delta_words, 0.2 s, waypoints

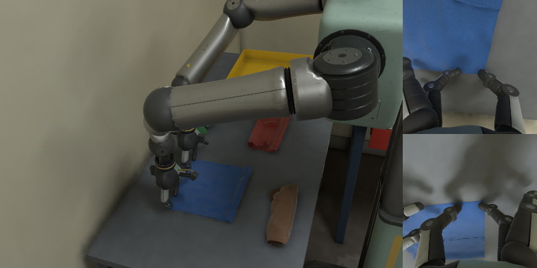R -108 980 1117, 0 100 1, 34 -1 94, 32, tips 0 -25 145, 23 100 132, 0 24 147, -23 103 129. L -165 979 943, 1 100 4, -31 4 -95, 31, tips 0 25 145, 23 -102 129, 0 -24 146, -23 -102 129. Base. Camera 998, -4 61 79, 100 7 0

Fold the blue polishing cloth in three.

R down 1 tipaway 0 close 3t500502500i500503497m500498500r500500500 L down 2 tipaway 0 close 1t500499500i500499500m500501500r500500500 B500500500
